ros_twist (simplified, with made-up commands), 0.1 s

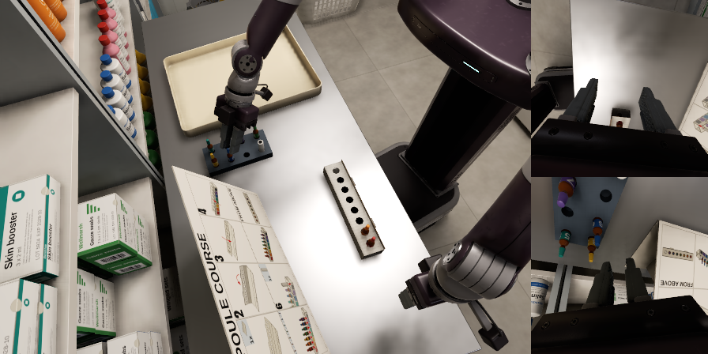R 682 -119 128, 46 20 -87, -40 92 0, 21. L 512 390 122, 0 1 -100, 97 -24 0, 62. Base. Camera 772 361 794, -16 -46 -87, -87 48 -9

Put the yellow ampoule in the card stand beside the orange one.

right_twist: {linear: {x: 0.091, y: -0.142, z: -0.038}, angular: {x: 0.03, y: -0.01, z: -0.12}}
right_gripper: {position: 0.021}
left_twist: {linear: {x: 0.000, y: 0.000, z: 0.000}, angular: {x: 0.00, y: 0.00, z: 0.00}}
left_gripper: {position: 0.062}
cmd_vel: {linear: {x: 0.000, y: 0.000}, angular: {z: 0.00}}
